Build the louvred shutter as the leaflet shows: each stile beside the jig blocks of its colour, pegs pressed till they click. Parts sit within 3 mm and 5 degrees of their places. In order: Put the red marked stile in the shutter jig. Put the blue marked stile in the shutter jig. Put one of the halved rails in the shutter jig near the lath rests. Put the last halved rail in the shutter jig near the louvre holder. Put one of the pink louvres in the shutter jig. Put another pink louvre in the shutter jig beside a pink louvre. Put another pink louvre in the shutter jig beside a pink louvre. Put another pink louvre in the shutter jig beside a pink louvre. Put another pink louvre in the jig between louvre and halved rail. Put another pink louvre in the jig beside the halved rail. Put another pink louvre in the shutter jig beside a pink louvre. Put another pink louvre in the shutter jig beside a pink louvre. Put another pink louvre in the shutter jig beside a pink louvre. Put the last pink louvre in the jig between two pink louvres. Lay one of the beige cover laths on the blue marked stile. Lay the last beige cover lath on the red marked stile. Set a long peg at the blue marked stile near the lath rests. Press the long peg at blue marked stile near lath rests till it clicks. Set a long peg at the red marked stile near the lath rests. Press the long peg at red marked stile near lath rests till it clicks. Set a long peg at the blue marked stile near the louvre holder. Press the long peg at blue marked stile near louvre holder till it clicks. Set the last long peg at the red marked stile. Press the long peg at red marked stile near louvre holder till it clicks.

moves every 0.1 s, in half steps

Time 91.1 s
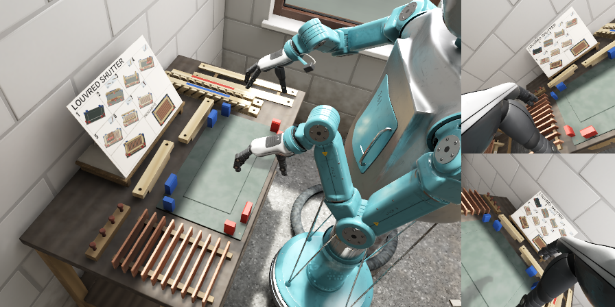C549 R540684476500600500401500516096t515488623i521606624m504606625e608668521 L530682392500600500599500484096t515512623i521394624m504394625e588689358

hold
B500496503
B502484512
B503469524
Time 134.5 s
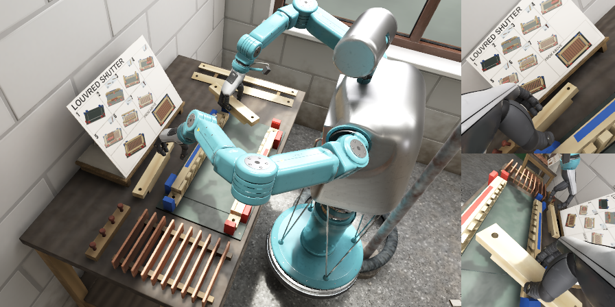C549 R517729505515598514424520438034t515522624i522571625m505572625e578667566 L467729442500600500593500463045t515483624i521423625m504423626e521662368

R573506495499436497500t503530490
R567526494498440499500
R551538495500454500500
R528540498501476498500
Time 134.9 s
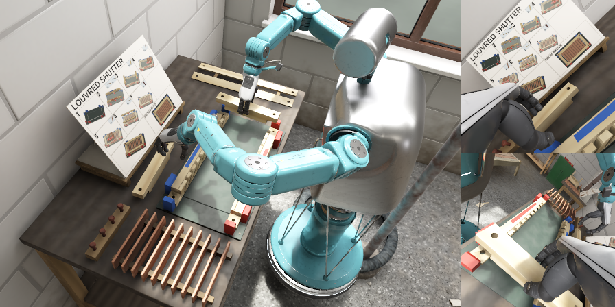C549 R531732505508598518457520412034t515523624i522571626m505572625e582673571 L467729441500600500593500463045t515483624i521423625m504423626e521662368

R510530498501492498500
Re498502499
hold
R500498500
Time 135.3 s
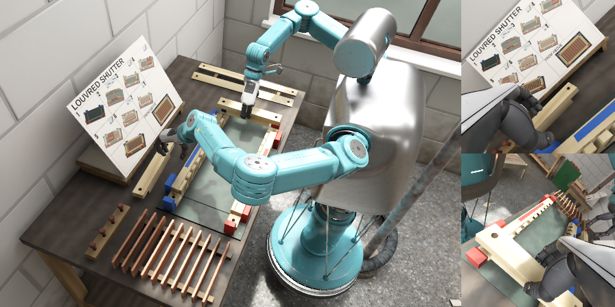C549 R533737505507598519463521409034t515523624i522571626m505572625e582674571 L467729442500600500593500463045t515483624i521423625m504423626e521662368

hold
R500502500498500499500
R501510503495500497500
R501520503492502498500t504529490
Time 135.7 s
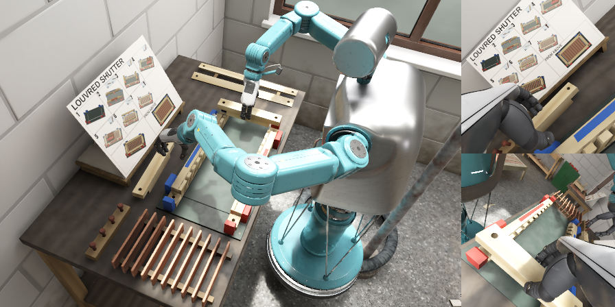C549 R533738505509598517463519409034t515523624i522571626m505572625e582675572 L467729441500600500593500463045t515483624i521423625m504423626e521662368

R501524503492502498500
R502526501
R503524499
R501522498
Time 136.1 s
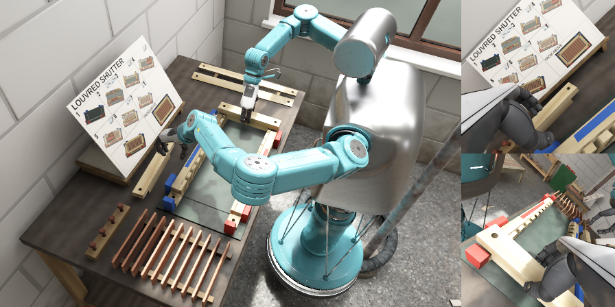C549 R534744505509599514463517409034t516523624i522571626m505571625e583679573 L467729441500600500593500463045t515483624i521423625m504423626e521662368

R500514500501500503500
R499508502
R499504502500500504500t503530490i498478493
R499506502
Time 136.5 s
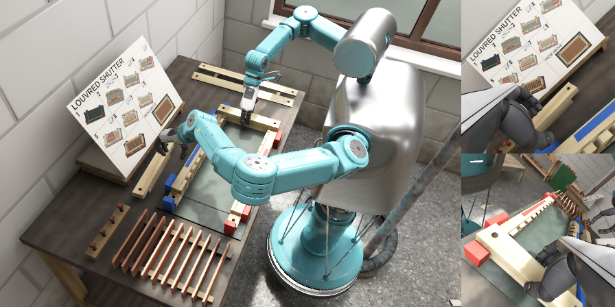C549 R533745505507599515463516409034t516523624i522571626m505572625e583680573 L467729441500600500593500463045t515483624i521423625m504423626e521662368

R500512500501500503500
R501518498
R501522498e497504496
R500520500
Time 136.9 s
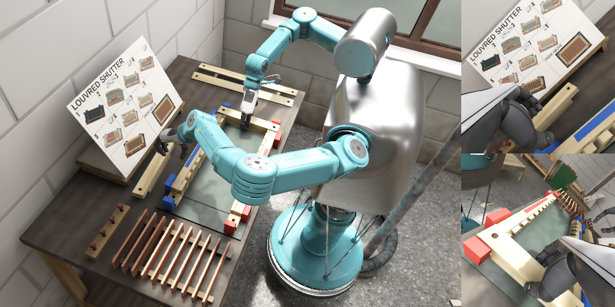C549 R533749505506599515463516409034t516523624i521571626m505572625e583682573 L467729442500600500593500463045t515483624i521423625m504423626e521662368

R502512501
hold
hold
R500500500t503523493i499483495m500491497 L485508504502498505500
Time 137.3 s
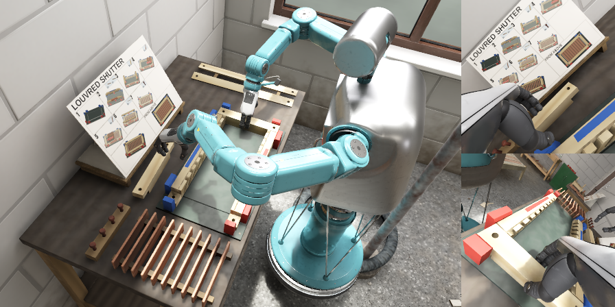C549 R533750505506599515463516409034t516523624i521571626m505572625e583682573 L467729442500600500593500463045t515483624i521423625m504423626e521662368

Rt501508499i500494499m500497499 L468520507504496511500
Rt500499500i500501500m500501500 L443538513507494519500
Rt500499500 L426546516510492525500
Rt500499500i500502500m500502500 L433542515509494524500
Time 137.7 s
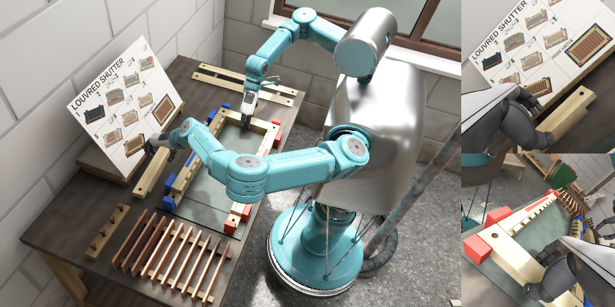C549 R533750505506599515462516409038t516520624i521573626m504573625e583682572 L454737444486599505593515467045t515483624i521423625m504423626e518667373

Rt500498500i500502500m500502500 L453528511505496518500
Rt500494500i500505500m500506500 L475514506
R500498500t500494500i500505500 L490504502503498504500
R500490500t500496500m500503500
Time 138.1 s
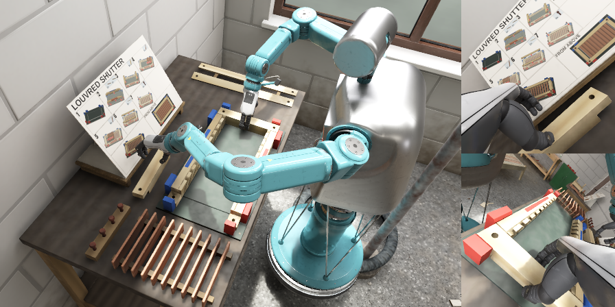C549 R533750505506599515462516409048t515515624i521578626m504579625e583682573 L449739446480598506593521469045t515483624i521423625m504423626e516672376

R501478503500502500500m500501500
R504456511499508502500
R509438524499516502500
R520444551495536502500
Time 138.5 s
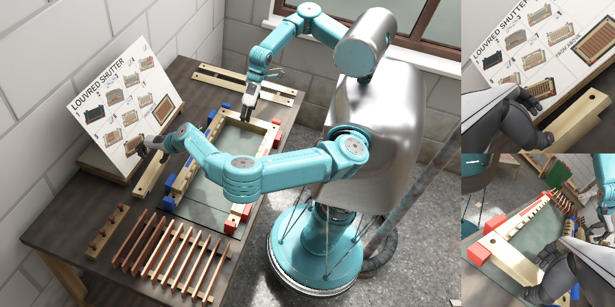C549 R534742507506599514457516411049t515514624i521579626m504579625e587678575 L449739445480598507593521469045t515483624i521423625m504423626e516672375

R529462578492554503500e592476554
R535474594491564505500
R537476595492564507500
R537476595494564508500
